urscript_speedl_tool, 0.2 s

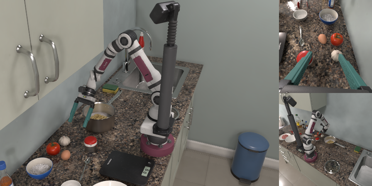R -267 823 1180, -29 76 -57, -89 0 46, 76. Camera 949, 2 48 88, 100 -4 0

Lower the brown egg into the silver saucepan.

speedl(in_tool([0.038, -0.003, 0.071, 0.34, -0.02, -0.40]), a=5)
rq_move(24)
